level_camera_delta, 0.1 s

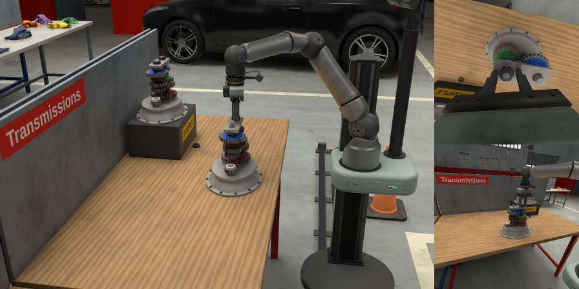R 58 619 1726, 0 100 0, 8 0 -100, 41. Camera 863, -1 39 92, 100 2 0

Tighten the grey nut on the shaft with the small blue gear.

R500500500499455499500
